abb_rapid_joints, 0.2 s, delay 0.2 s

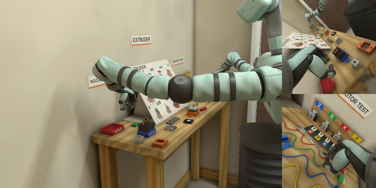R joints 3 68 61 53 107 -108 -4, 312 -758 65, 4 17 -98, 98 -22 0, 0, tips 15 29 91, 15 49 92, 5 29 64. L joints 92 31 -32 36 142 -134 -36, 633 141 121, 0 0 -100, 37 93 0, 7, tips 14 -25 90, 15 -53 92, 5 -37 63. Torso joints 164. Base. Camera 295 1050 404, 29 -93 -22, -96 -29 -4
T_ROB_R: MoveAbsJ [2.5,68.5,60.8,53.2,107.3,-107.7,-3.5], vmax, fine, tool0;
T_ROB_R: g_MoveTo 0.0;
T_ROB_R: Set_thumb [15.1,28.6,90.7];
T_ROB_R: Set_index [15.4,49.1,92.0];
T_ROB_R: Set_middle [4.6,28.9,64.0];
T_ROB_L: MoveAbsJ [91.6,31.1,-32.3,35.9,141.6,-134.0,-36.2], vmax, fine, tool0;
T_ROB_L: g_MoveTo 7.1;
T_ROB_L: Set_thumb [14.4,-25.3,90.2];
T_ROB_L: Set_index [14.9,-53.5,91.5];
T_ROB_L: Set_middle [5.2,-36.6,62.5];
Set_torso [163.7];
Set_base [0.0,0.0,0.0];

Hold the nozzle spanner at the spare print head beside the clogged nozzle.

T_ROB_R: MoveAbsJ [3.9,69.7,58.0,53.0,125.1,-117.5,12.5], vmax, fine, tool0;
T_ROB_R: Set_thumb [18.7,54.6,70.1];
T_ROB_R: Set_index [21.5,24.7,70.3];
T_ROB_R: Set_middle [4.6,28.9,64.2];
T_ROB_L: MoveAbsJ [91.6,31.2,-32.3,36.0,141.6,-134.0,-36.2], vmax, fine, tool0;
T_ROB_L: Set_thumb [14.5,-25.2,90.7];
T_ROB_L: Set_index [14.9,-53.8,92.0];
T_ROB_L: Set_middle [5.2,-36.7,62.9];
Set_base [0.1,0.0,0.0];
